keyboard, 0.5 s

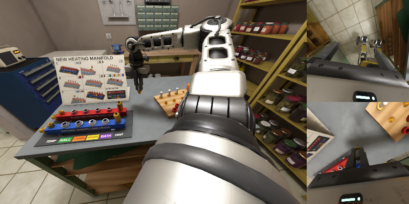R -77 284 484, 0 100 0, 96 0 -28, 13. L -359 108 -195, 0 100 0, 47 0 88, 110. Base. Head -62 38. Camera 426, 0 62 78, 100 0 0

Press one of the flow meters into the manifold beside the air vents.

R> a103 r5 s49 x5
